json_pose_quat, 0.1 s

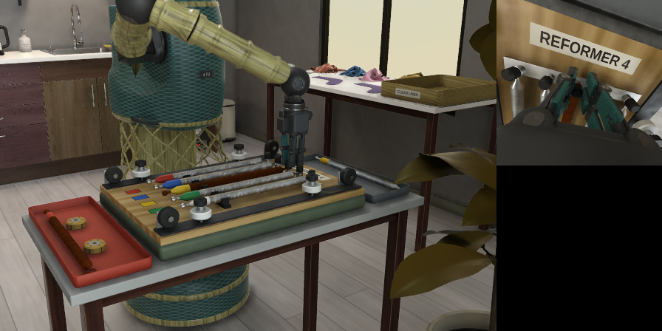R 753 -73 103, -1 -1 -100, 99 -12 -1, 19. Base. Camera 1875 -1136 556, -75 60 -29, 62 78 -1
{"arm": {"position": [0.753, -0.073, 0.103], "rotation": [0.000, 0.747, 0.665, -0.005], "gripper": 0.019}, "base": [0.000, 0.000, 0.000]}

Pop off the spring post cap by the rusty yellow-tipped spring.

{"arm": {"position": [0.754, -0.072, 0.107], "rotation": [0.001, 0.746, 0.666, -0.005], "gripper": 0.000}}
